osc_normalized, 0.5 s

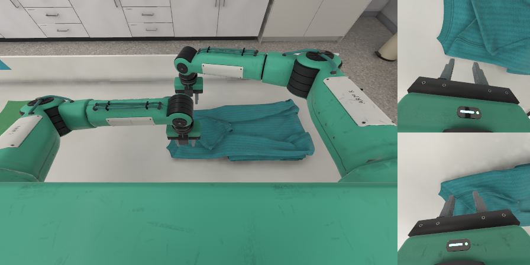R 616 41 912, 0 -1 -100, 1 -100 1, 45. L 407 52 910, 0 0 -100, 0 -100 0, 45. Base. Head 0 60. Camera 123 3 1491, 49 0 -87, 0 -100 0

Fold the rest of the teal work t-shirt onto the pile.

[0.002, -0.003, -0.001, 0.000, 0.000, 0.000, 0.17, 0.001, -0.003, -0.001, 0.000, 0.000, 0.000, 0.17, 0.007, 0.324, 0.002, 0.000, 0.000]
